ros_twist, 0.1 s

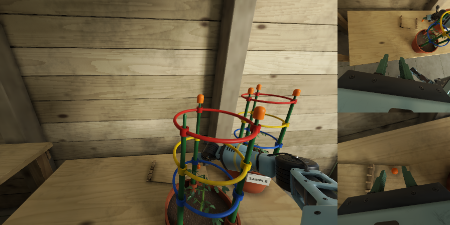R 569 -638 735, 48 -31 -82, -53 -85 0, 44. L 465 110 1195, 34 -46 -82, -80 -59 0, 30. Base. Head -40 19. Camera 200 -60 1307, 72 -61 -33, -64 -77 0

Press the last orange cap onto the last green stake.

right_twist: {linear: {x: 0.024, y: -0.009, z: -0.097}, angular: {x: 0.00, y: 0.00, z: 0.00}}
right_gripper: {position: 0.044}
left_twist: {linear: {x: 0.000, y: 0.000, z: 0.000}, angular: {x: 0.00, y: 0.00, z: 0.00}}
left_gripper: {position: 0.030}
cmd_vel: {linear: {x: 0.000, y: 0.000}, angular: {z: 0.00}}
head: {pan: 0.00, tilt: 0.00}
